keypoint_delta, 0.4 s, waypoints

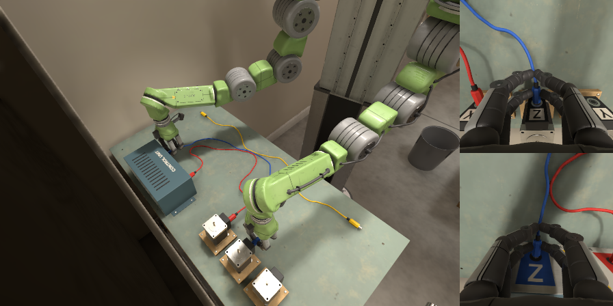R -296 762 682, 1 100 0, 74 0 -67, 0, tips 19 -2 146, 18 11 147, -18 13 146, -18 -12 145. L 36 761 297, 0 100 0, 62 0 -78, 0, tips 19 2 147, 18 -11 147, -18 -12 146, -18 13 145. Base. Camera 814, -6 76 64, 100 8 0

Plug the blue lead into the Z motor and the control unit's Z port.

R488496490498500498498501498t500535473i500452460m500452462r500544466 L488498490499499498499499498t499464471i500550459m500545465r500455467 B500500500
